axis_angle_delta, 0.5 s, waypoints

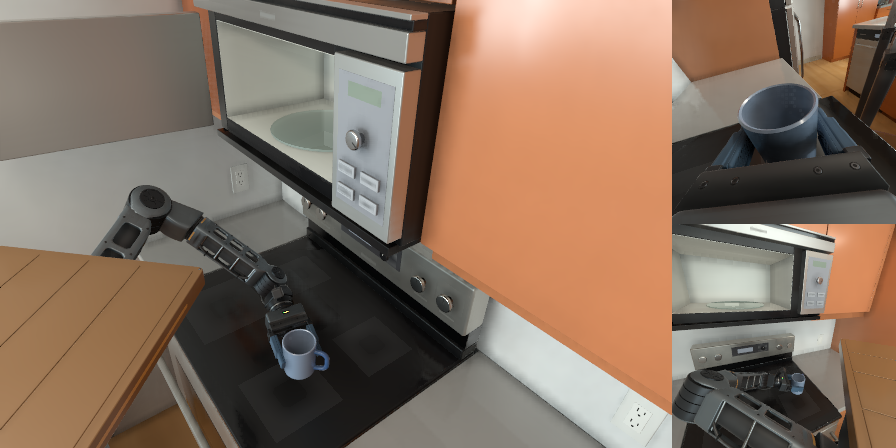R 534 -412 121, -80 -53 -28, -55 84 0, 79. Camera -170 -581 944, 84 11 -53, 14 -99 2

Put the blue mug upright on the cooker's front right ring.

position: -1.5 2.8 -5.9; rotation: -0.01 0.02 -1.00 10.1; gripper: 7.0
